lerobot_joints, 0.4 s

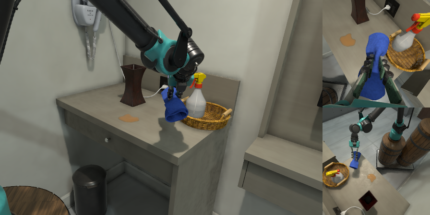R joints -34 22 126 35 67 117, 699 458 164, 2 66 -75, 100 -1 1, 15. Camera 519 -390 462, 14 92 -38, 99 -13 7
{"j1.pos": -34.3, "j2.pos": 22.1, "j3.pos": 126.5, "j4.pos": 35.2, "j5.pos": 67.4, "j6.pos": 117.3, "grip.pos": 13}

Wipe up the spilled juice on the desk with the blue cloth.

{"j1.pos": -39.7, "j2.pos": 24.6, "j3.pos": 129.2, "j4.pos": 39.3, "j5.pos": 75.9, "j6.pos": 106.3, "grip.pos": 7}
